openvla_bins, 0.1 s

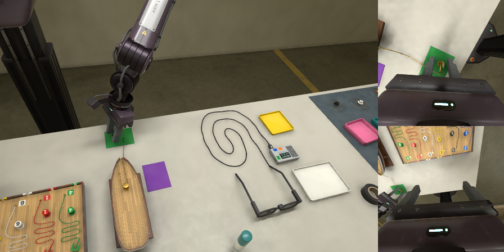R -463 3 490, -11 66 74, -97 11 -23, 110. L -248 27 793, -34 75 56, -61 -63 48, 32. Camera 650, 10 -66 -74

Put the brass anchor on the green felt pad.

128 128 128 128 128 128 255 129 124 123 128 128 128 75
